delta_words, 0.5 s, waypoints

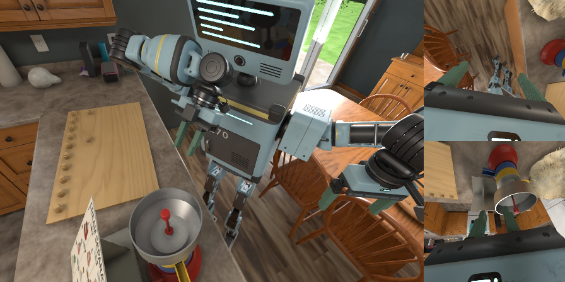R -49 377 368, -36 83 -43, 78 2 -62, 36. L 345 408 228, 0 100 -1, -100 0 7, 110. Base. Camera 797, 4 69 72, 100 -6 0

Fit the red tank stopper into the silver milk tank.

R away 6 tipaway 0 L down 1 near 1 tipaway 0 B500500500
